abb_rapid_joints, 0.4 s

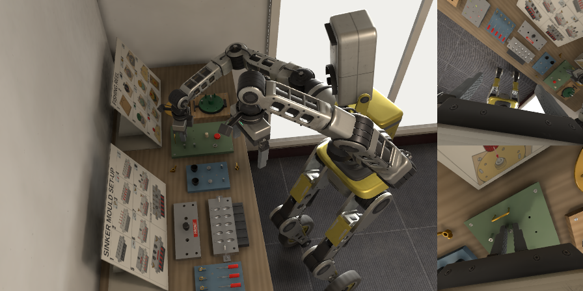R joints 77 75 -89 87 -93 79 -129, 424 -467 855, 0 0 -100, -63 -78 0, 14. L joints 143 -5 -125 35 -30 115 -144, 446 40 1303, 0 0 -100, 0 -100 0, 110. Torso joints 389. Base. Camera 861 649 2166, -31 -58 -76, -86 50 -3
T_ROB_R: MoveAbsJ [76.9,75.1,-88.5,86.7,-93.0,78.6,-129.0], vmax, fine, tool0;
T_ROB_R: g_MoveTo 13.9;
T_ROB_L: MoveAbsJ [143.1,-4.7,-124.7,34.6,-30.4,115.4,-143.8], vmax, fine, tool0;
T_ROB_L: g_MoveTo 110.0;
Set_torso [388.6];
Set_base [0.0,0.0,0.0];

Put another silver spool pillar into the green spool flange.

T_ROB_R: MoveAbsJ [77.4,75.4,-88.2,87.0,-93.0,79.4,-129.0], vmax, fine, tool0;
T_ROB_R: g_MoveTo 0.0;
T_ROB_L: MoveAbsJ [143.2,-4.6,-124.7,34.7,-30.4,115.4,-143.8], vmax, fine, tool0;
